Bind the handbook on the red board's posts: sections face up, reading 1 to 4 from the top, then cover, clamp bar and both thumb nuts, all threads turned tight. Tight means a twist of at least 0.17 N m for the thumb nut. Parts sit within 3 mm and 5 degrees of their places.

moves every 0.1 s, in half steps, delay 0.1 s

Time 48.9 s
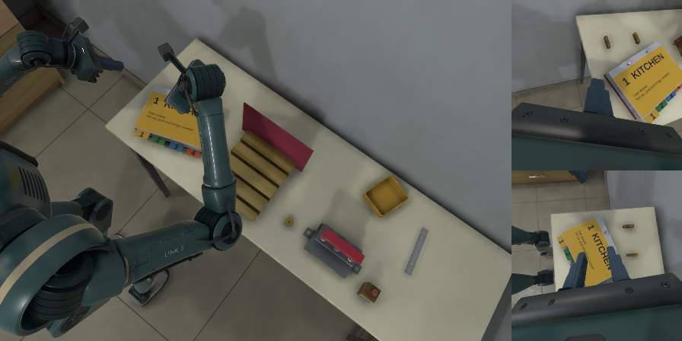C570 R465691370461583540553485584034e491691286 L421712398563571532545500411000e325712363

R592494557482510510500
R600498525486508506500
R606500490492506503500e529454489
R605502456496504502500
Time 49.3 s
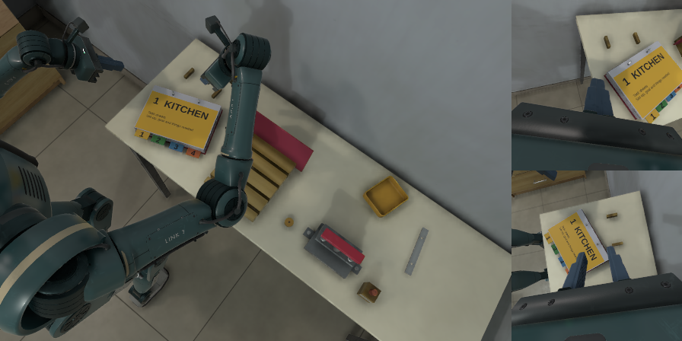C570 R484689379457584532559499581034e493678296 L421712398563571532545500411000e325712363

R599504439
R593504433e536480441
R591508432e534478441
R587514436
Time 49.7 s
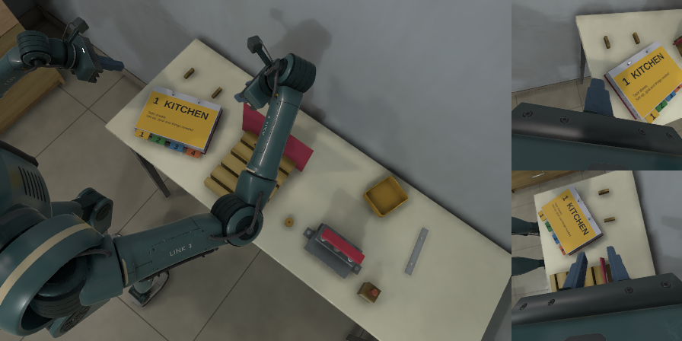C570 R505690366457585532560500580034e500673286 L421712398563571532545500411000e325712363

R573526445
R547546465
R524562484
R508560494
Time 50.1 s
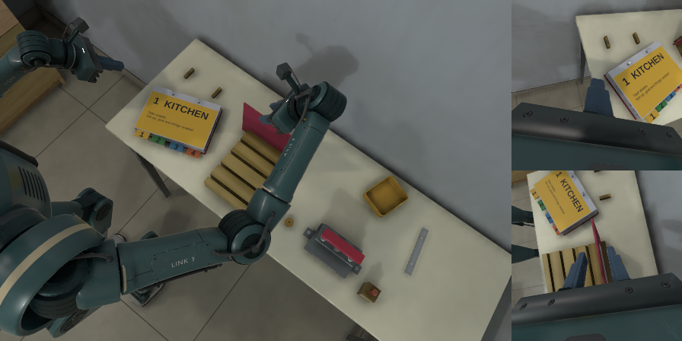C570 R518697356457584532560500580034e504671278 L421712398563571532545500411000e324712363

R504544498
R501524499
hold
R499500501
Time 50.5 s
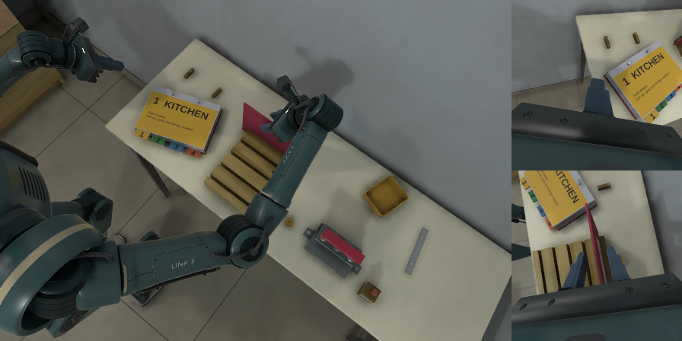C570 R519705356457585531560501580034e503675276 L421712398563571532545500411000e324712363

hold
R500500500501500499466
R500500500
hold
hold
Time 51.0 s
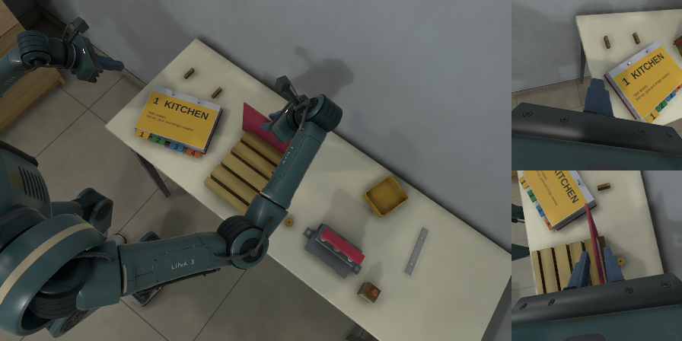C570 R519705356458585532560500580020e503675276 L421712398563571532545500411000e324712363

hold
hold
hold
hold
R500478500
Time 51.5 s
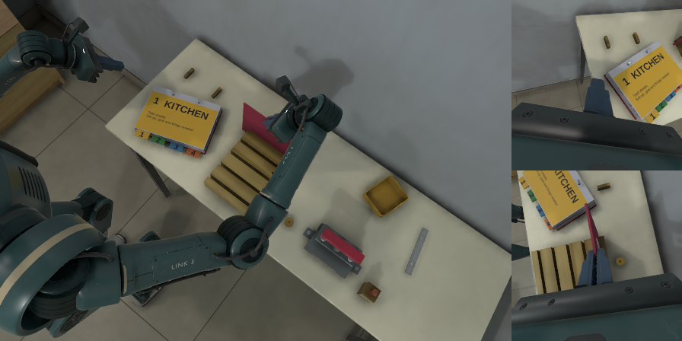C570 R519705356458585532560500580004e503675276 L421712398563571532545500411000e325712363

R497458503
R489442509
R472444518
R446458540
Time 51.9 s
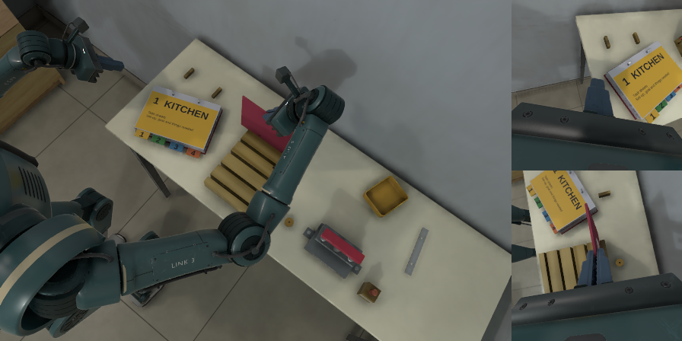C570 R517696357458585532560500580004e504672277 L421712398563571532545500411000e325712363

R420476559
R409486568e478512550
R407488569
R407488569
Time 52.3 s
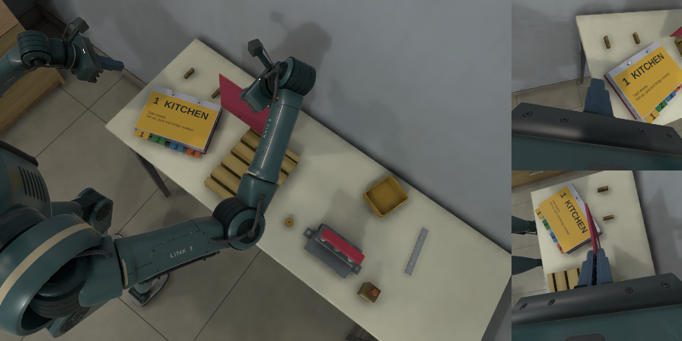C570 R501691369458585532560500580004e501672285 L421712398563571532545500411000e325712363

R407488567
R406490557507498496500
R405494543514496491500
R413502523522494485500
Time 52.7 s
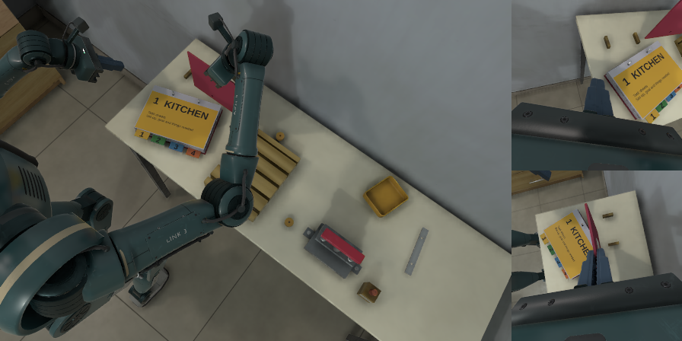C570 R481689382459585534559496581004e496673295 L421712398563571532545500411000e325712363

R424508505529492481500
R439516489532490481500e496550463
R450522483532490481500
R461528477532490481500
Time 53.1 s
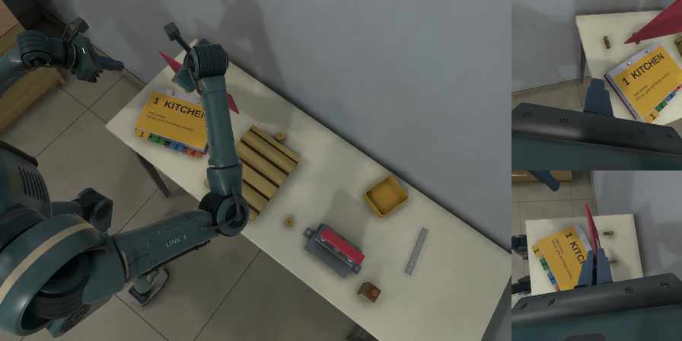C570 R465692383468581550552471581004e494681291 L421712398563571532545500411000e324712363

R467530474533490482500
R471532470533490482500
R473532467533490482500
R475532468533490482500
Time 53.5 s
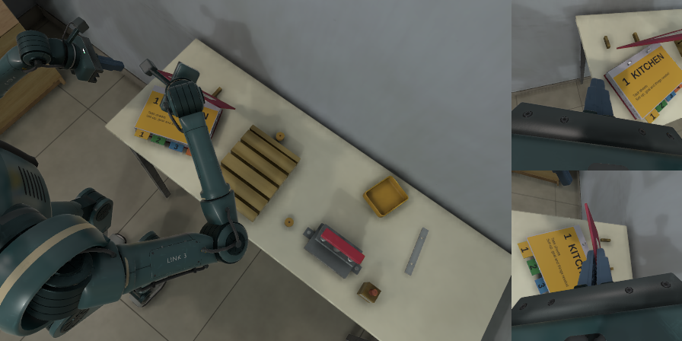C570 R458698377475570566540445573004e494691278 L421712398563571532545500411000e324712363

R475534468533490482500
R474534470533490482500
R475532471532490483500
R476530472533490485500
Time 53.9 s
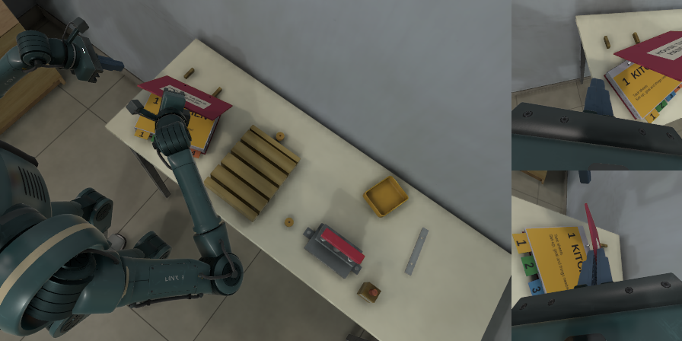C570 R453705371477555580527424559004e492698262 L421712398563571532545500411000e324712363

R478530474535490486500
R478530474538490486500
R478530474535490486500e465522435
R481532477531490488500e461524445
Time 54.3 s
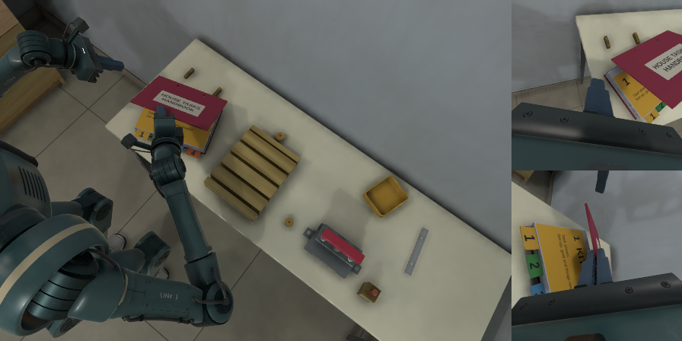C570 R448711365476535591515409539004e487702247 L421712398563571532545500411000e324712363

R485530483525494491500e465520459
R491530492518496495500e474514475
R497528497511498497500e484510488
R501518499e491506495
